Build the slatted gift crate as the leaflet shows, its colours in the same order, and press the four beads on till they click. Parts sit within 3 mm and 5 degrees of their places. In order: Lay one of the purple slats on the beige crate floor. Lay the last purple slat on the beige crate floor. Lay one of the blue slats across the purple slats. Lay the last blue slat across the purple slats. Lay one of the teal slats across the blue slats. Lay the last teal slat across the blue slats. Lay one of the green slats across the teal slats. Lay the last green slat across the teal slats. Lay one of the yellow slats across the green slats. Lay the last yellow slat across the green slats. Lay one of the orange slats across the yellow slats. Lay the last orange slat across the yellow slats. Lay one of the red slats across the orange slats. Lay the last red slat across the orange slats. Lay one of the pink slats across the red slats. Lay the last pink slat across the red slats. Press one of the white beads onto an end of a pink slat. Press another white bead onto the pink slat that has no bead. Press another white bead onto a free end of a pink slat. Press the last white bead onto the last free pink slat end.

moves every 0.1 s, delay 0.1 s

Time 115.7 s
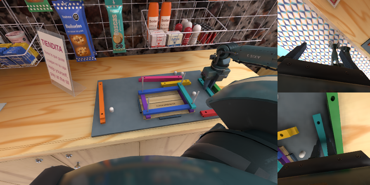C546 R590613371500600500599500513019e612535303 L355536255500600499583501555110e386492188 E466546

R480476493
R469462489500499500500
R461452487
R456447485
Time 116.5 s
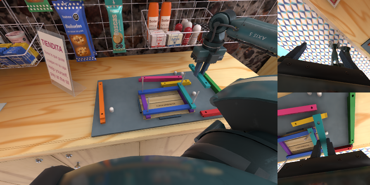C546 R563581362501600500599499514019e611534304 L355536255500600499583501555110e386492188 E466546

R437493479
R434502479
R433505478500499501500e466502539 Le500500499
R432505478e459501540
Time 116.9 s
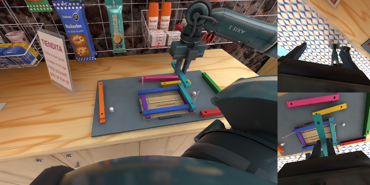C546 R537576353500600500599500515019e602536318 L355536255500600499583501555110e386492188 E466546

R435504479e454501538
R446504482e458502531
R461502487e467500521
R480501493
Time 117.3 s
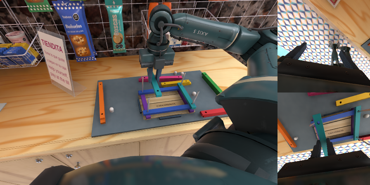C546 R510578344501600500599499516019e583537334 L356536255500600499583501555110e386492187 E466546

R494501498
hold
hold
R500499500
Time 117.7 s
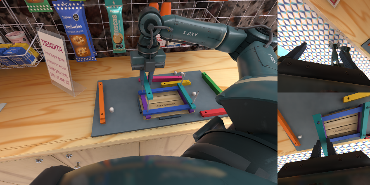C546 R504578342500600500599500516019e579537337 L355536255500600499583501555110e386492187 E466546

hold
hold
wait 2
R500502500500499500500
R499505501
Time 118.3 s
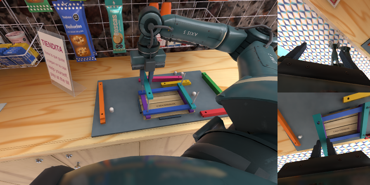C546 R505578342500600500599500516019e579537337 L355537255500600499583501555110e386492187 E466546

R500506501
R500506500
R500508500
R500510500
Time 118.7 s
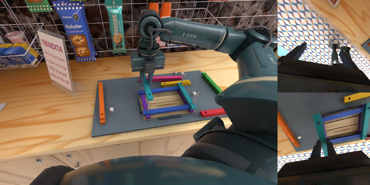C546 R504580342500600500599500516019e579538336 L355536255500600499583501555110e386492187 E466546

R500517500
R500524500
R500531500
R500533500
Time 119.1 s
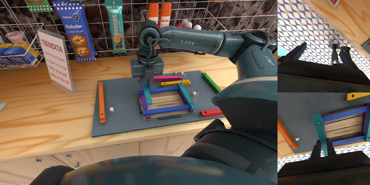C546 R504588342500600500599500516019e579540336 L355536255500600499583501555110e386492187 E466546

R500530500
R500524501
R499517501
R500511500
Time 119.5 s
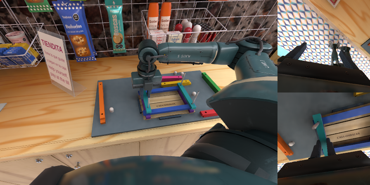C546 R504601342500600500599500516019e580544336 L355536255500600499583501555110e386492187 E466546

R500505500
hold
R500500500
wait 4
R500501500
hold
hold
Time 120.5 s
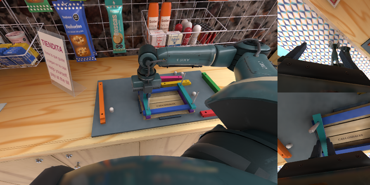C546 R504604342500600500599500516019e580545335 L355536255500600499583501555110e386492187 E466546

hold
R500500500500499500515
R500500500500499500509
hold
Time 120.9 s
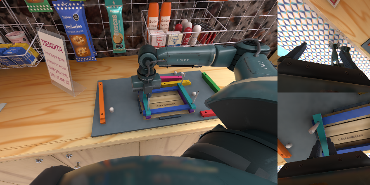C546 R504604342500600500599500517028e580545336 L355536255500600499583501555110e386492187 E466546

hold
R500496500500501500506
R501485500
R506474502
R519465507
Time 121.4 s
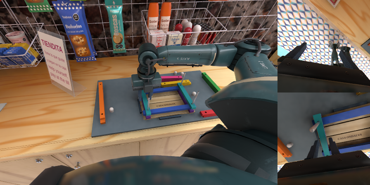C546 R505601342500600500599500516034e580544335 L355536255500600499583501555110e386492187 E466546

R534463513
R550470518
R559477522
R563480524500500499500
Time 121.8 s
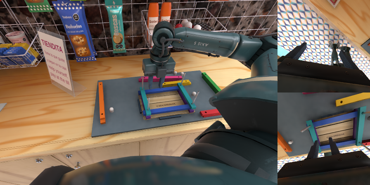C546 R518587348499600500599501516034e591539328 L355537255500600499583501555110e386492187 E466546

R563482523
R564487523
R564494524
R564502525e517499475
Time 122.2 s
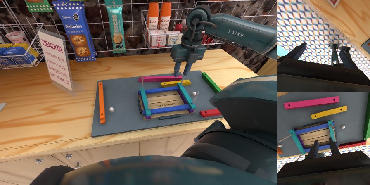C546 R546579358499600500599501516034e606535313 L355537255500600499583501555110e386492187 E466546

R564509525e513502481
R564514525
R563517524
R563519523
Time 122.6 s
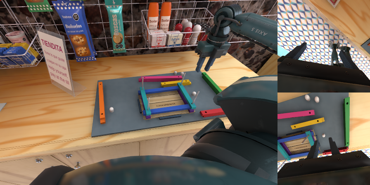C546 R574582369499600500599501516034e611535304 L356536255500600499583501555110e386492187 E466546

R555517521
R541513516
R525508511
hold
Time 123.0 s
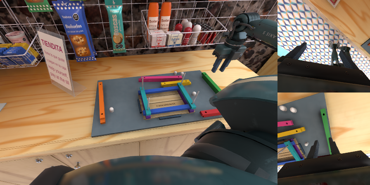C546 R597589377499600500599501516034e611534303 L355536255500600499583501555110e386492187 E466546

R501501502
hold
hold
R500513500
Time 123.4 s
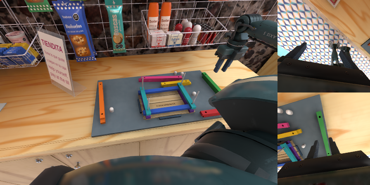C546 R600590379500600500599500516034e611534304 L355536255500600499583501555110e386492187 E466546

R500528500
R499541500
R499546501
R500534500500501500500
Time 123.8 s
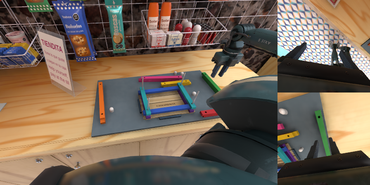C546 R600600379500600500599500516034e611535304 L355536255500600499583501555110e386492188 E466546

R500517500500500500466
R500506500500500500500
hold
hold
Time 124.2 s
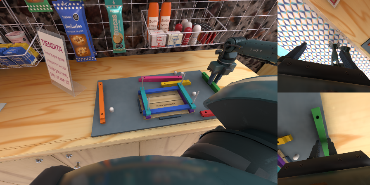C546 R600610379500600500599500516020e610535306 L355536255500600499583501555110e386492188 E466546

R500498500
R499490500500501500500
R495480499500504500500
R484467495500511500500e505501494
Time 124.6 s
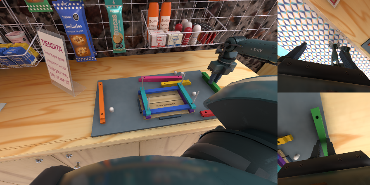C546 R600608379500600500599500515019e610535306 L355536255500600499583501555110e386492187 E466546

R472457493500518500500e503502494
R463454491500524500500
R459457489499528500500
R455460489499530501500
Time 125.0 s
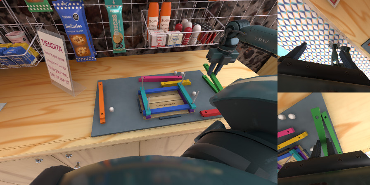C546 R589591376500600501600500490019e611535304 L355536255500600499583501555110e386492188 E466546

R453464489499531501500
R450476488499533501500
R447488488500535500500
R444498487500537500500
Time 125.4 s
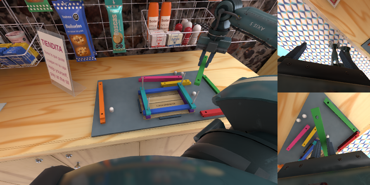C546 R569577371500600500584500446019e609535308 L355536255500600499583501555110e386492188 E466546

R444503487499538501500
R445505487499537502500
R448505488500534501500
R460504490500527501500
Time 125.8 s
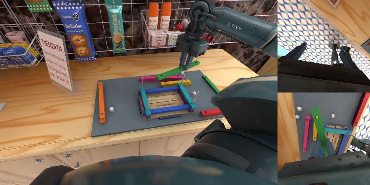C546 R545577365500600500544500410019e602536318 L355536255500600499583501555110e386492188 E466546

R474502494500518501500e488498512 Le500500499
R488501497500509501500
hold
hold
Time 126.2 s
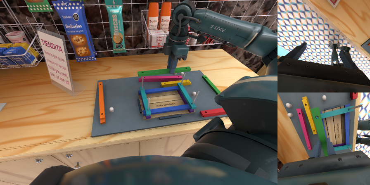C546 R532578362500600500517500401019e596536324 L355536255500600499583501555110e386492187 E466546

hold
R501502501
R502504502
R502506502
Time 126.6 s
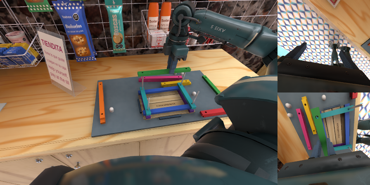C546 R532578362500600500516500401019e596536324 L355536255500600499583501555110e386492187 E466546

R501506501
R500507500
R500508499
R500514500
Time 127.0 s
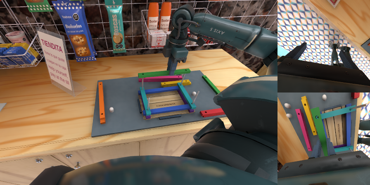C546 R533581363500600500516500401019e597537324 L355536255500600499583501555110e386492187 E466546

R500521500
R500527500
R500529500
R500526500
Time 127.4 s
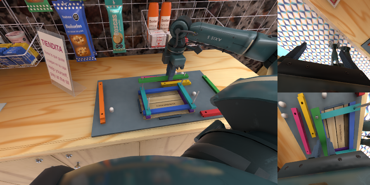C546 R533590363500600500516500401019e597538323 L355536255500600499583501555110e386492187 E466546

R500521500
R500514500
R500509501
R500505500
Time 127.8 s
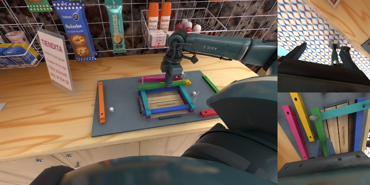C546 R533599363500600500516500401019e597539323 L355536255500600499583501555110e386492187 E466546

hold
R500500500
hold
R500500500500500500514
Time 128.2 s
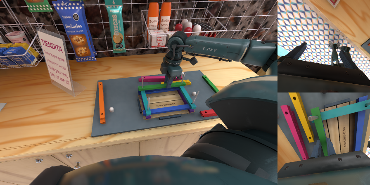C546 R533601363500600500516500401019e597540323 L355536255500600499583501555110e386492187 E466546

R500500500500500500509
hold
hold
R500498500500500500506
R501488500
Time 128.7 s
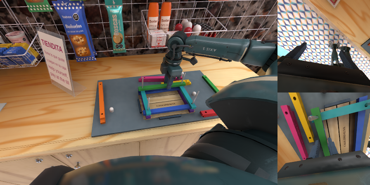C546 R533601363500600500516500401028e597540323 L355536255500600499583501555110e386492187 E466546

R503476501500498500500
R512461503500492500500
R522451505500486500500
R533457507500478500500
